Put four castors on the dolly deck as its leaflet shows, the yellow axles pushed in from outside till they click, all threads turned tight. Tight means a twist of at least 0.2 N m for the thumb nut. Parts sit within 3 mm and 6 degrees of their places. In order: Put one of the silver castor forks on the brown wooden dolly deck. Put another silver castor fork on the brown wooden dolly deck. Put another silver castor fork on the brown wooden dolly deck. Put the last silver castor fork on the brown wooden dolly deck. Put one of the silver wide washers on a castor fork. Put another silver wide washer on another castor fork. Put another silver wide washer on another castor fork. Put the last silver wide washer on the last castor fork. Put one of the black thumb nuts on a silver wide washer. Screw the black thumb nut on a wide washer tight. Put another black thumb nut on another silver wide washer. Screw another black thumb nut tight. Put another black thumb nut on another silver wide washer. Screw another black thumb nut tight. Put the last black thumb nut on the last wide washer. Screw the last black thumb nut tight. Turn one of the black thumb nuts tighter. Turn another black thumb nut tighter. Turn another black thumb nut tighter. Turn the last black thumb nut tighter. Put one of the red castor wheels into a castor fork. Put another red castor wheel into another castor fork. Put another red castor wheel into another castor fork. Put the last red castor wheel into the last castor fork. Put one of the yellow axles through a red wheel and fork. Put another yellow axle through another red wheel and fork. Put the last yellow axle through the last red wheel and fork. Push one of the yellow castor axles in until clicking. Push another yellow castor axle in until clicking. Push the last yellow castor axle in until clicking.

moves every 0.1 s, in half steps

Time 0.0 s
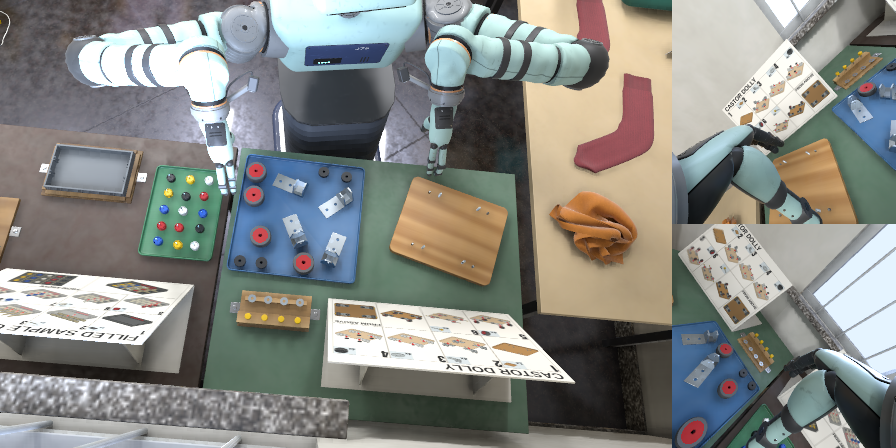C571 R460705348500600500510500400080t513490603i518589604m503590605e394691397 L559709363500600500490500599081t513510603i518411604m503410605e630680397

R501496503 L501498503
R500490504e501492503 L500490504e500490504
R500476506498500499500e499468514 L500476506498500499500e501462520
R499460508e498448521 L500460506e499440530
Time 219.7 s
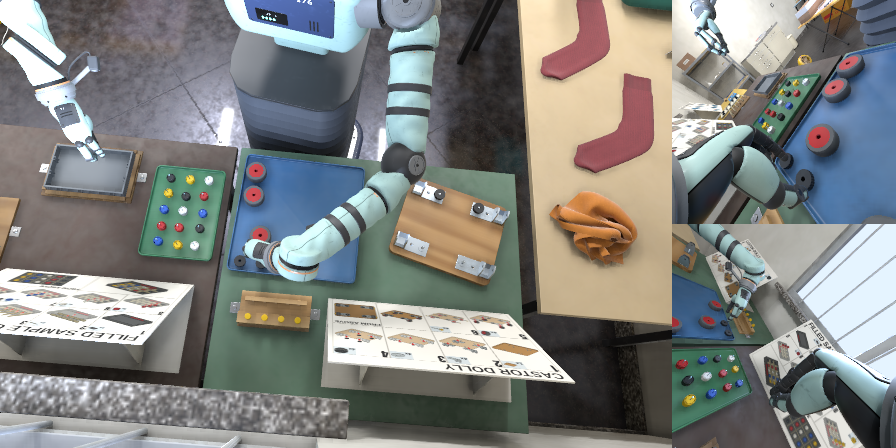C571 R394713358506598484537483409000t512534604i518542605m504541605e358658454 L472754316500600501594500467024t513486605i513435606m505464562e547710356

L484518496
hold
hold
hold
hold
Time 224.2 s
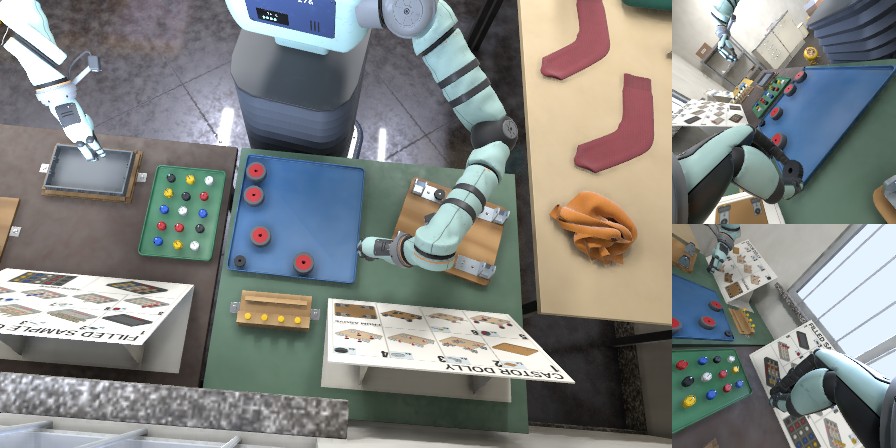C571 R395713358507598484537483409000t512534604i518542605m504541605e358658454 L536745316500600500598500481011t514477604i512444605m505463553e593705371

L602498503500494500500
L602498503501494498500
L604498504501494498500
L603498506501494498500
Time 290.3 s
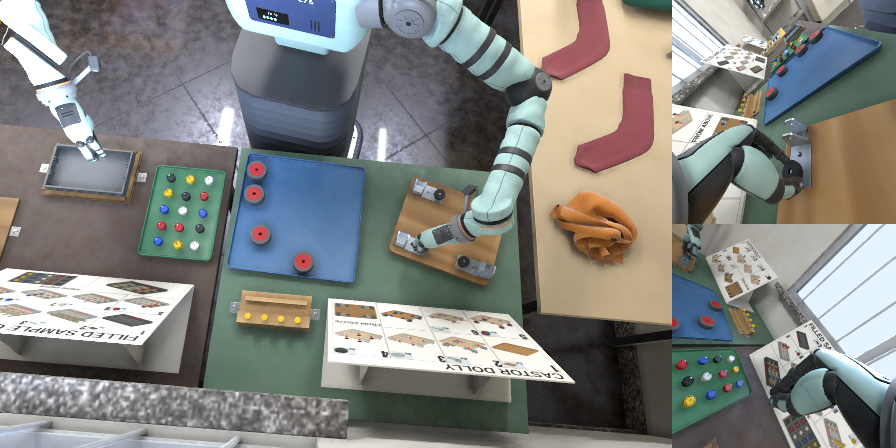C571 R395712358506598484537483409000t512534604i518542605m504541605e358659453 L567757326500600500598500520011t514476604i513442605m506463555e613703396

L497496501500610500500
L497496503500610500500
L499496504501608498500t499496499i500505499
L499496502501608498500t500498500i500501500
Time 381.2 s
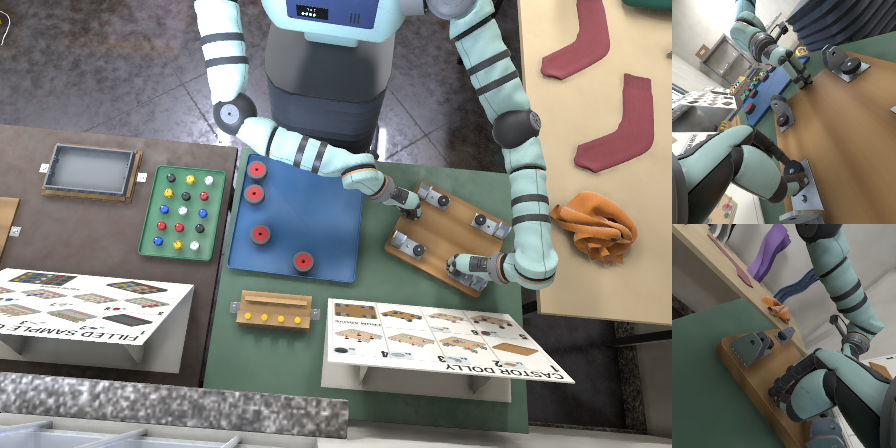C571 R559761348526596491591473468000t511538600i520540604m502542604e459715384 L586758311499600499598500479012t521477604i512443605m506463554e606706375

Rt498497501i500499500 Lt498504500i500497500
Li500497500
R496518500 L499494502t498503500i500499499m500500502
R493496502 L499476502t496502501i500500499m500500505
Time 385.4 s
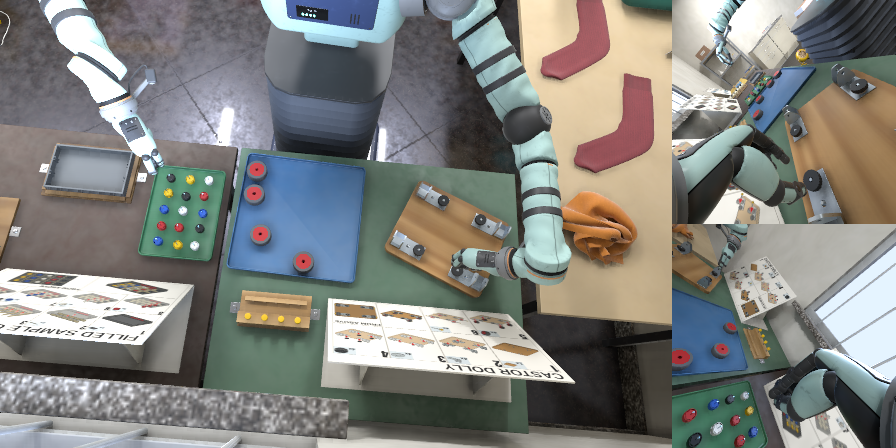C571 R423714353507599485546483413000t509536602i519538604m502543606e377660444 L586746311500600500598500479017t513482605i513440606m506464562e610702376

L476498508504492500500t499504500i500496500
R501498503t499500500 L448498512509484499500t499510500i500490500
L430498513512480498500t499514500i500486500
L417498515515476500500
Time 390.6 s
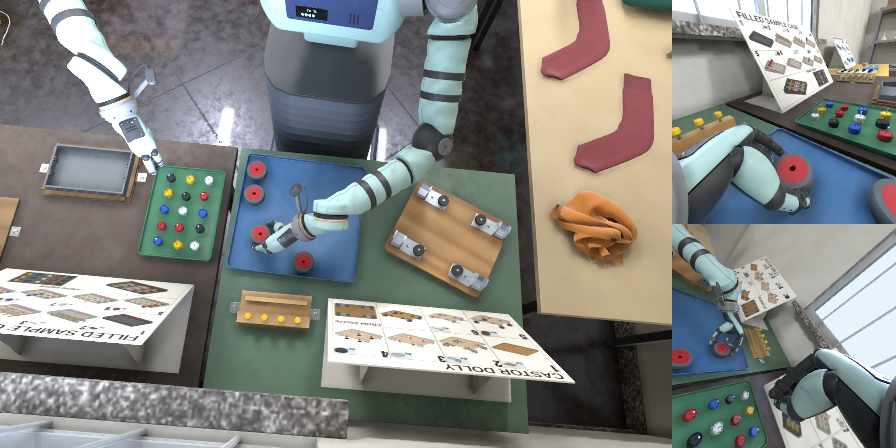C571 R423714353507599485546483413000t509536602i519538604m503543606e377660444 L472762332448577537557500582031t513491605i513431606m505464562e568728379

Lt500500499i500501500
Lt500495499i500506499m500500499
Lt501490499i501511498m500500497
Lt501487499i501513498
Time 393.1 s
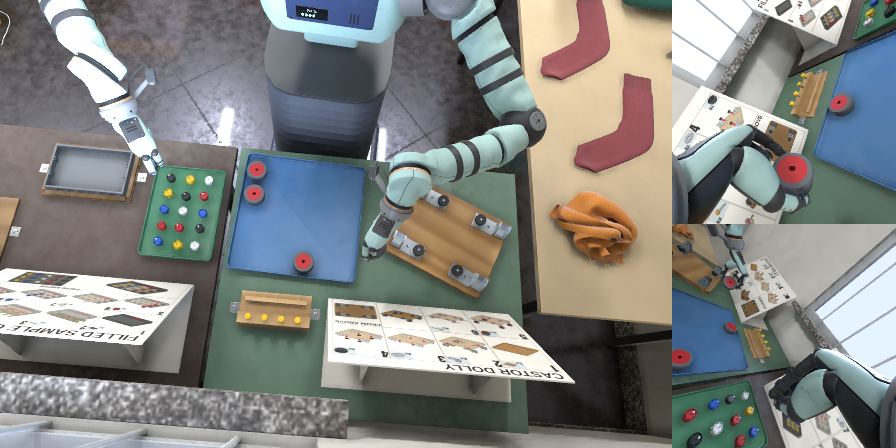C571 R423714353507599485546483413000t508536602i519538604m503542606e377660444 L537737318513599491552501585030t512490604i513433605m505463553e608703375

L602498482481498467500
L599498483483498467500
L597500482482498469500
L599500483482498469500
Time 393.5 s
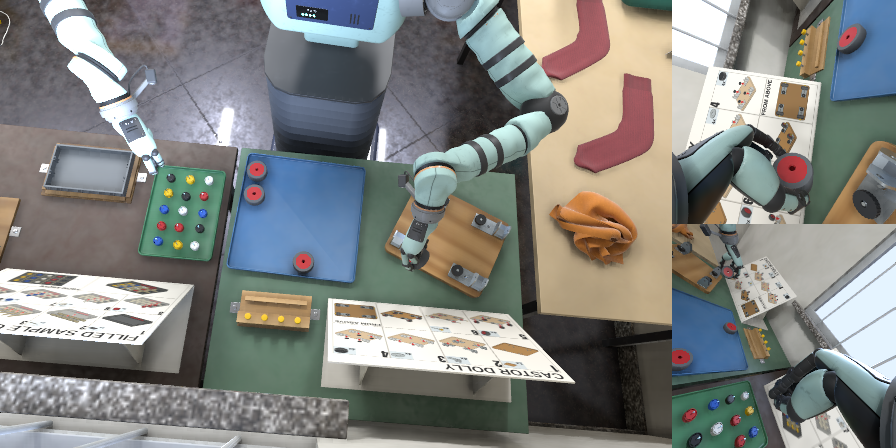C571 R423714353507599485546483413000t508536602i519538604m503542606e377660444 L560737313536591478551500586030t512490604i513433605m505463553e618699381

L599500483483498467500
L597500482483496467500
L596502484482496469500
L592506485483498472500
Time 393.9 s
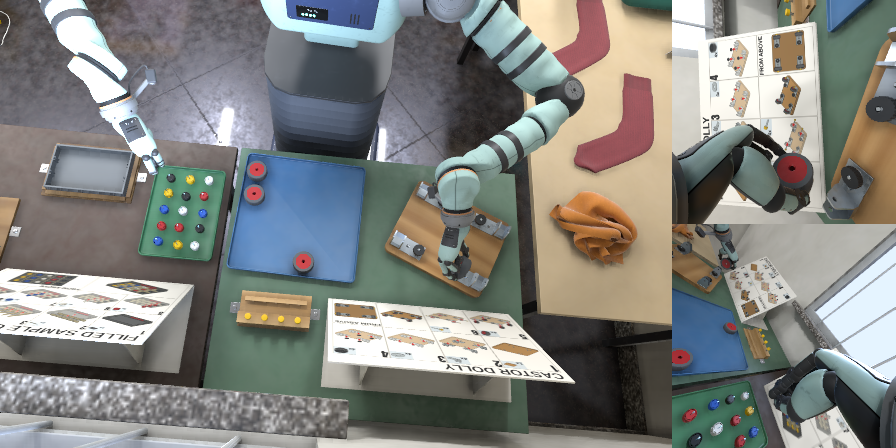C571 R423714353507599485546483413000t509536602i519538604m503542606e377660444 L583738308557576468550500587030t512490604i513433605m505463553e626696388

L579518486485498473500
L565528489487498478500
L543530493492500486500
L527526498496500494500
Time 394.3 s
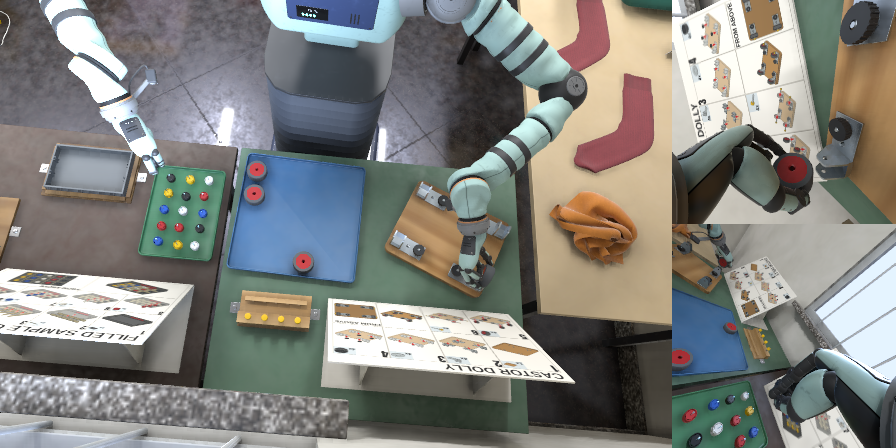C571 R424714353507599485546483413000t508536602i519538604m503542606e377660444 L596744305567565463549500587030t512490604i513433605m505463553e629697393

Rt500501500 L513514499t501490500
L504502501
hold
Lt502488499i501512499
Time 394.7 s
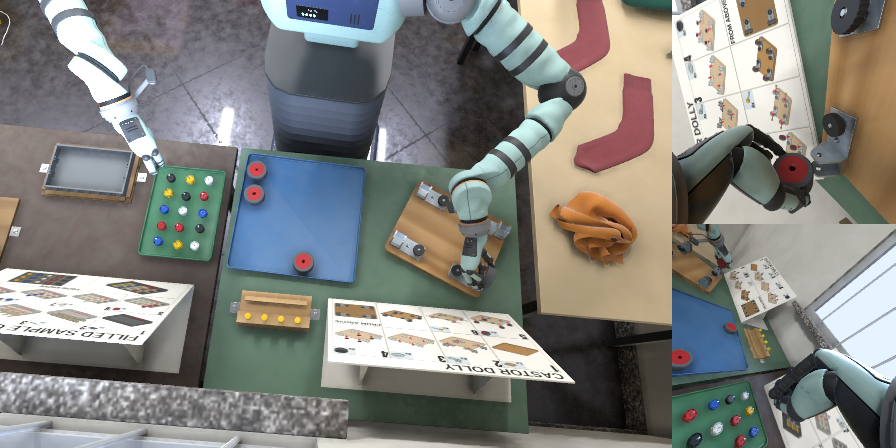C571 R424714353507599485546483413000t509537602i519538604m503542606e377660444 L597745305567564463549500587030t513490605i513433605m505463553e629698393

Lt502486498i501514498
Lt502485498
L499496502t501486498
L497496503t500487498i501513498
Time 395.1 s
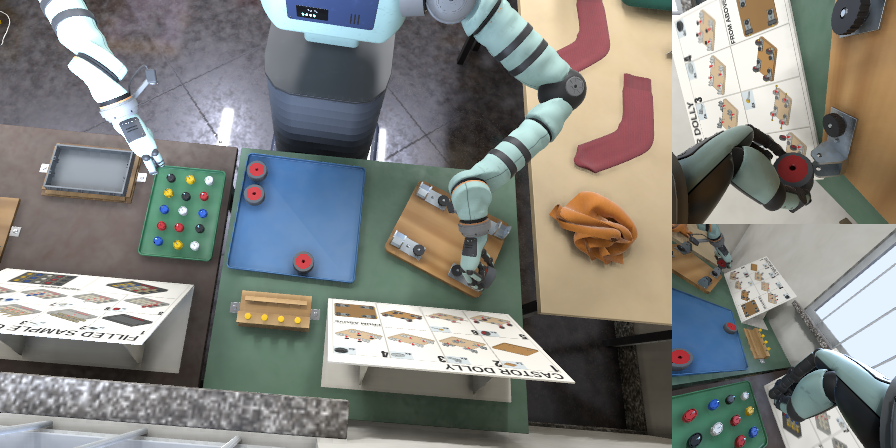C571 R424714353507599485546483413000t509537602i519538604m503542606e377660444 L596745305567564463549500587029t514490605i513433605m505463553e629698393

Lt499489499i500511499
Lt499491499i500509499
Lt499492499
Lt500493499i501508499
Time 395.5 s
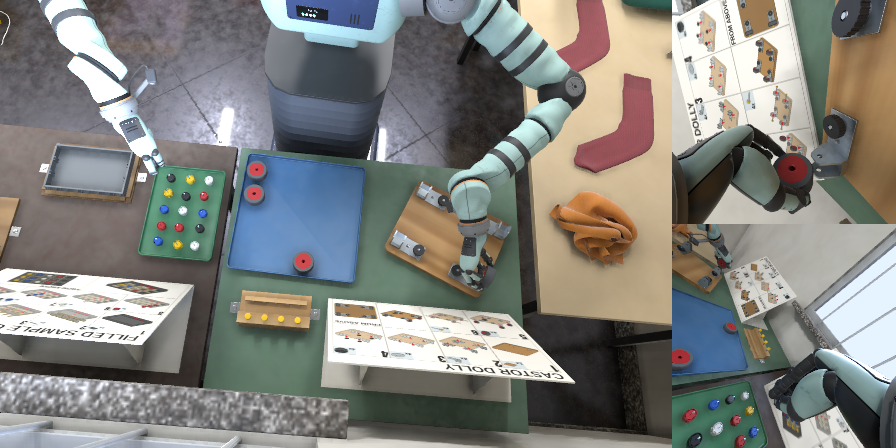C571 R424714353507599485546483413000t509537602i519538604m503542606e377660444 L596745305567564463549500587030t513490605i512433605m505463553e629698393

L501498503
L503498503499502497500t500491499i501509499
L505500504t500489499
L503504503i501510499
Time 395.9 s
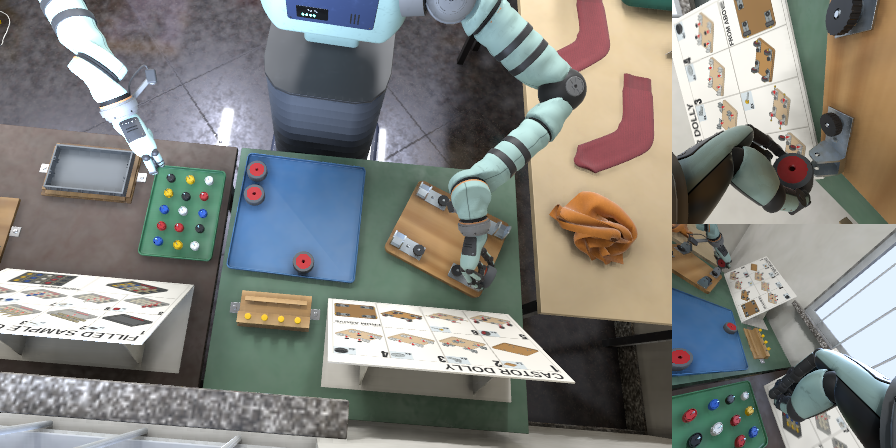C571 R424714353507599485546483413000t509537602i519538604m503542606e377660444 L597746306567563462550500587030t513490604i513433605m505463553e629698394

L500508500
L499508502
L499508502
Rt499500500 L499508502
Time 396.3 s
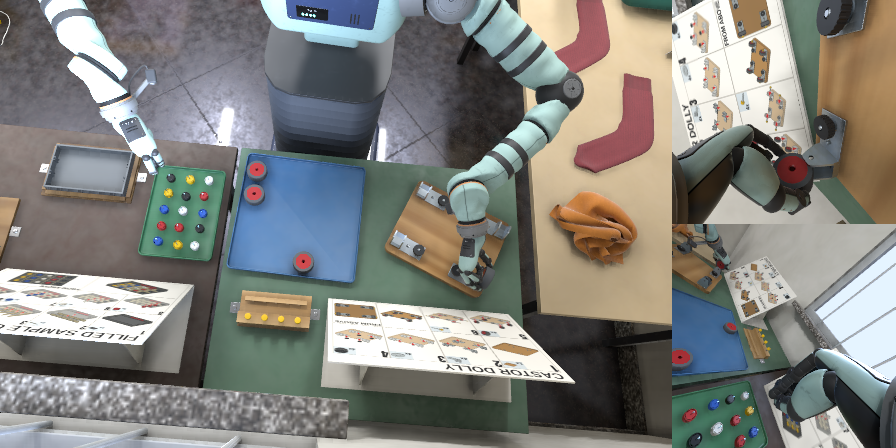C571 R424714353507599485546483413000t509537602i519538604m503542606e377660444 L596748305567563462549500587030t513490604i513434605m505463553e628699394

L501508503
L501508503
L501508503t500490499i501509499
L501508503
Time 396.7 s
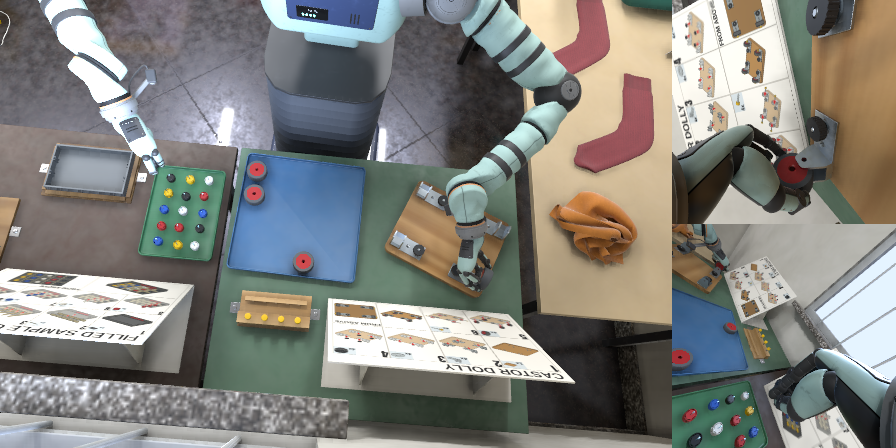C571 R424714353507599485546483413000t508536602i519538604m503542606e377660444 L597751306567563462549500587030t513490604i513433605m505463553e628701394

L499508502
L499508502
L499508502
L501508503
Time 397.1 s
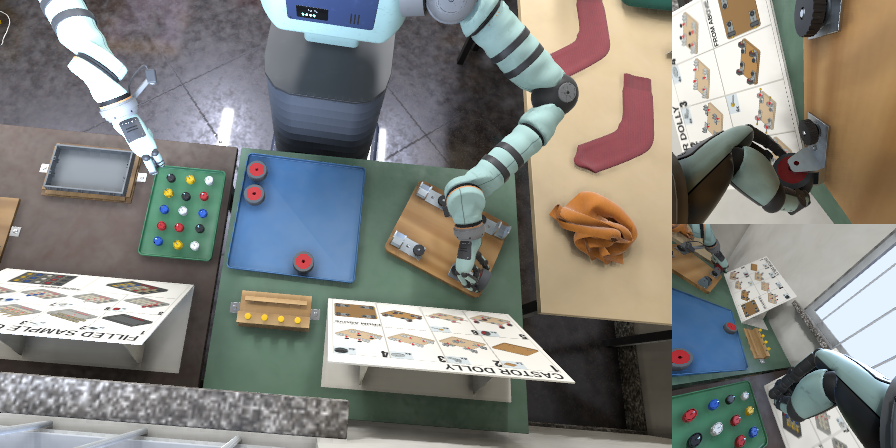C571 R424714353507599485546483413000t508536602i519538604m503542606e377660444 L596754306567563462550500587030t513490604i513433605m505463553e627702394

L501506503
L501506503
L499504502
Rt500499500
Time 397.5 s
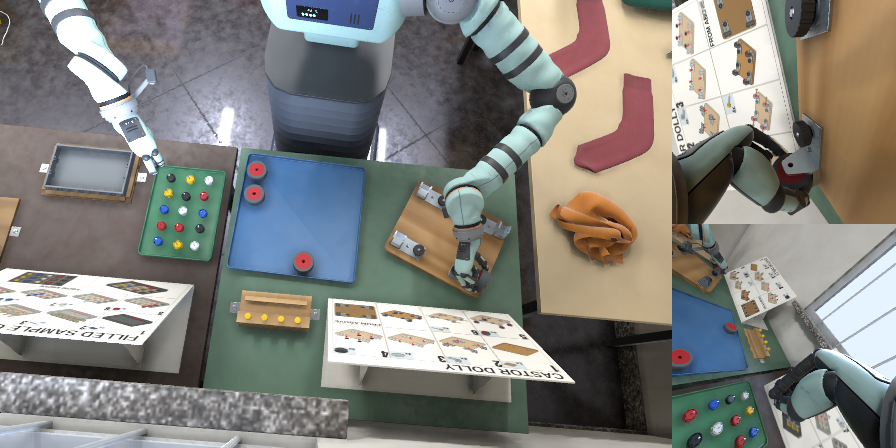C571 R423714353507599485546483413000t509536602i519538604m503542606e377660444 L596755306567563462549500587030t512490604i513433605m505463553e627703394

hold
hold
Lt501495500i500505500
L502496501t500499500i500501500
Lt500501500i500499500
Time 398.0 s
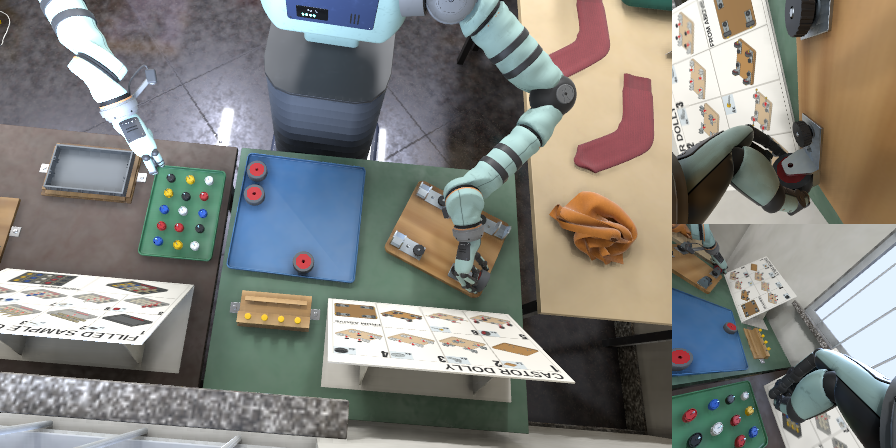C571 R423714353507599485546483413000t509536602i519538604m503542606e377660444 L597755305567563462550500587031t512491604i513432606m505463553e627703394

Rt500501500 Lt500502500i500499500
Lt500502500i500498500
Lt500503500i500498500
Lt500505500i500494500m500501503
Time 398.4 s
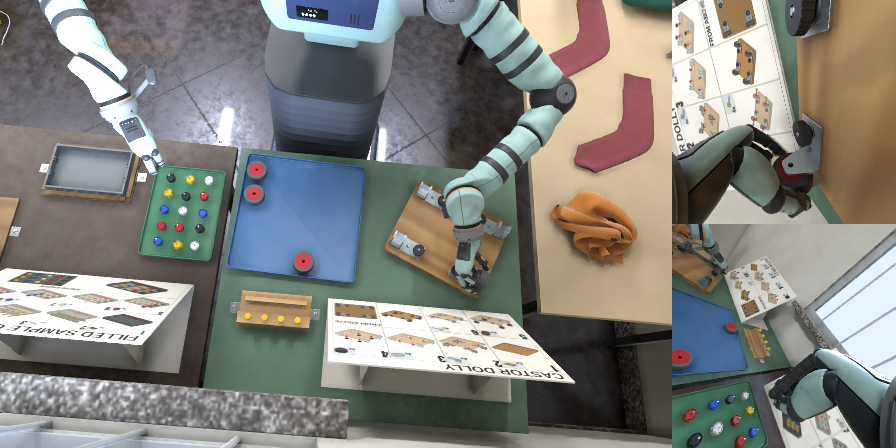C571 R424714353507599485546483413000t509536602i519538604m503542606e377660444 L597755305567563462549500587035t512493604i513430606m505463553e627703394

Lt501504500i500495500m500500505
Lt501502500m500500505
Lm500500505
Lm500500504
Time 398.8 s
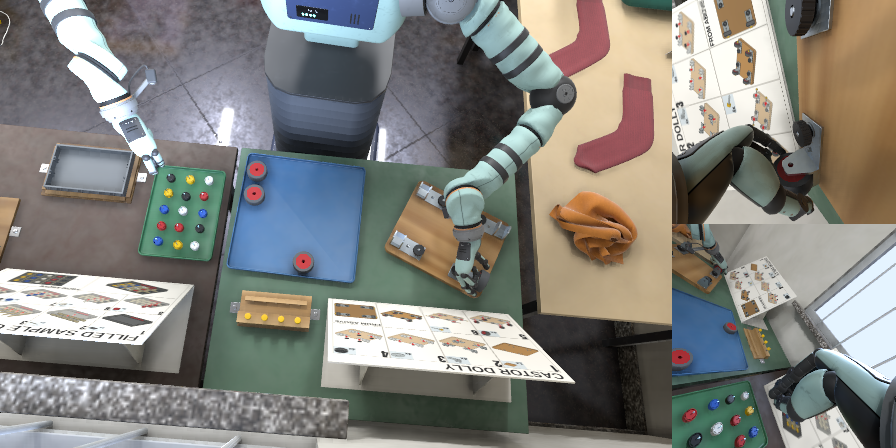C571 R423714353507599485546483413000t509536602i519538604m503542606e377660444 L597755305567563462550500587040t513496604i513425606m505463560e627703394

Lm500500503
L499486502m500500502
L499460502e507476494
L485444505500502500500e507468492
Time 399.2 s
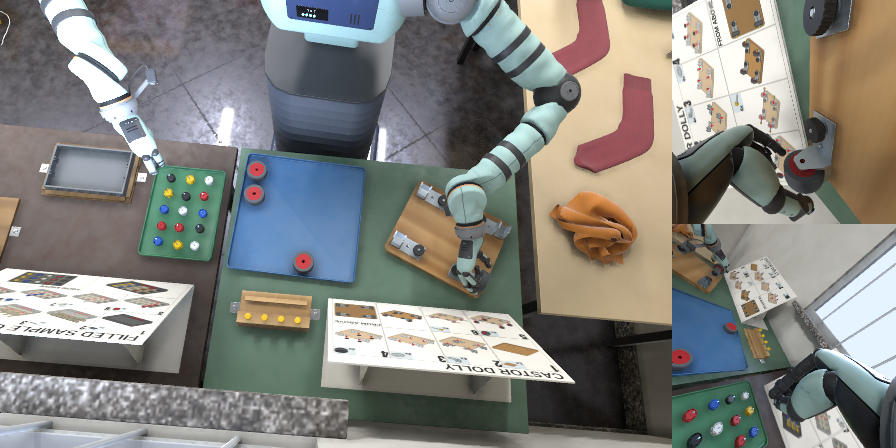C571 R424714353507599485546484413000t509536602i519538604m503542606e377660444 L596750306567563461550500587040t513496604i513425606m505463562e628701394

L458446509501508503500
L432458510503514503500
L409480512503516503500
L398492514502518505500
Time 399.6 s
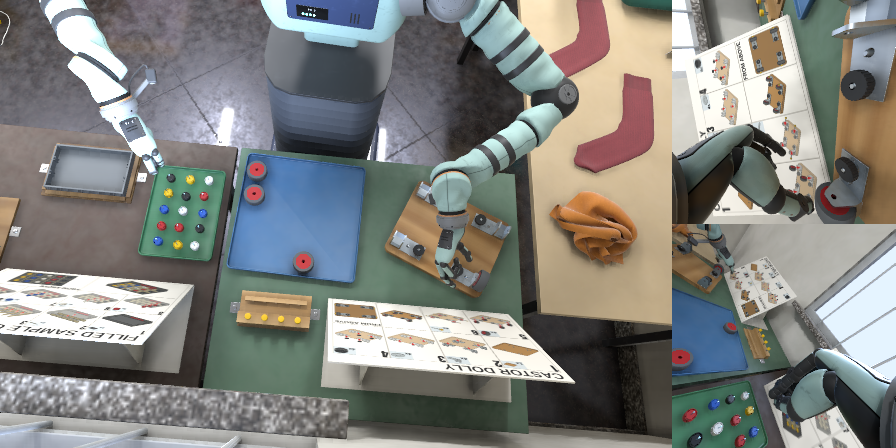C571 R423714353507599485546484413000t509536602i519538604m503542606e377660444 L579743308561566456559500581040t513496604i513425606m505463562e625700390

L395496515502518505500
L395496515503518503500e456524464
L395496515505518504500
L395498515504518506500
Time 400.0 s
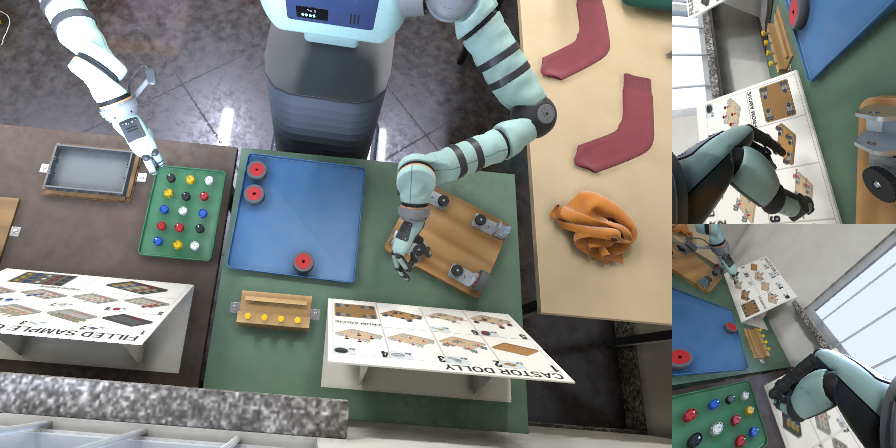C571 R423714353507599485546484413000t509536602i519538604m503542606e377660444 L555743311552569450569500572040t513496604i513425606m505463562e616706383

L395498515504520506500
L396496513505520504500
L396496513505518504500e438512467
L395496515503518503500e435510468
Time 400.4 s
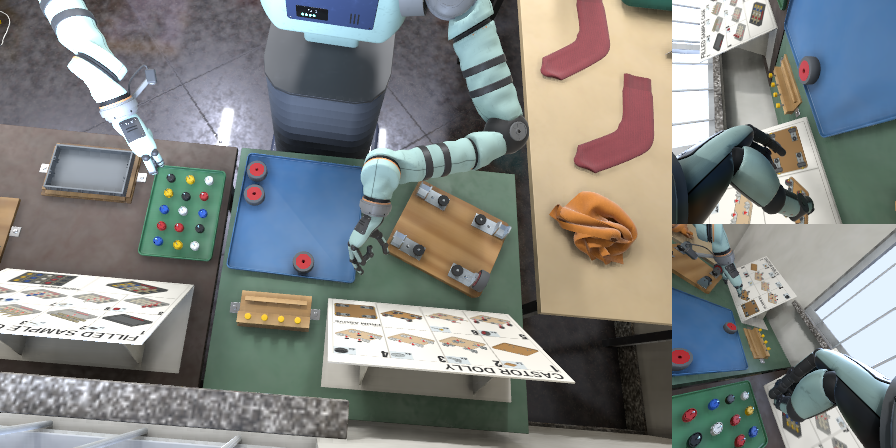C571 R423714353507599485546483413000t509536602i519538604m503542606e377660444 L531743313543572446579499561040t513496604i513425606m505463562e602710376

L397496516503520503500e434510472
L398500514505520504500e432508476
L398506514504518506500e431506479
L409518514504518506500
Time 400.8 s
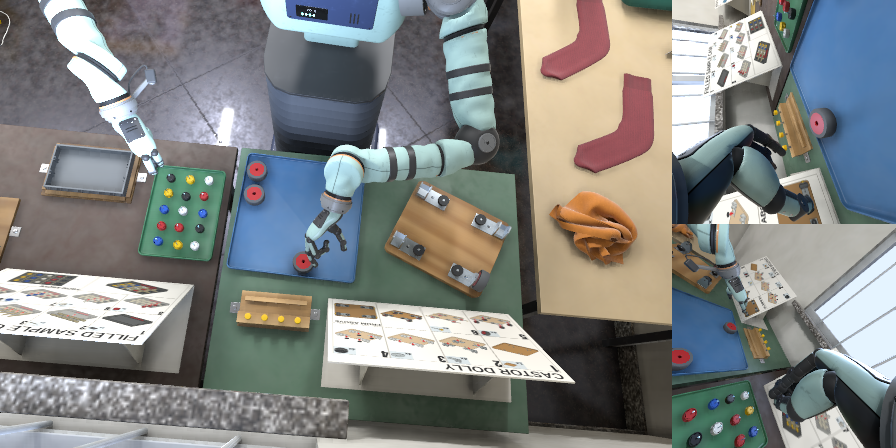C571 R423714353507599485546484413000t509536602i519538604m503542606e377660444 L507745316533575443587500550040t513496604i513425606m505463562e587712370

L427530510505516504500
L448536507503512503500
L467536507501508503500
L483526506
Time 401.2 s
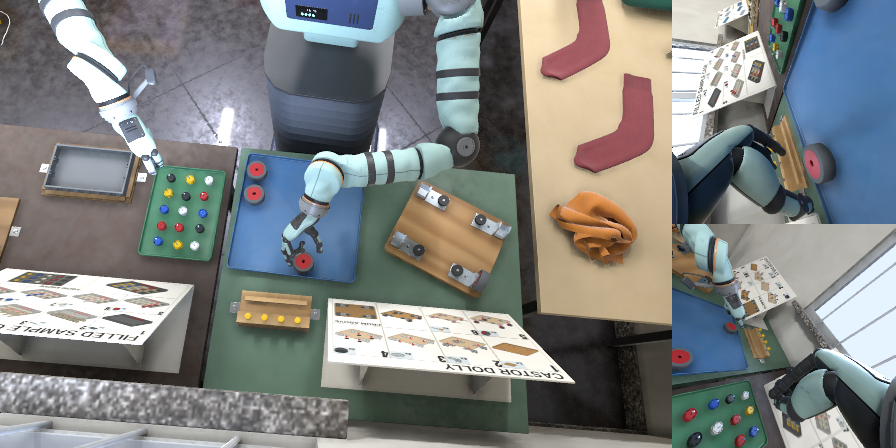C571 R423714353507599485546483413000t509536602i519538604m503542606e377660444 L496753317528576442590500543040t513496604i513425606m505463562e577715370

L494510504
hold
hold
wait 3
L504498500
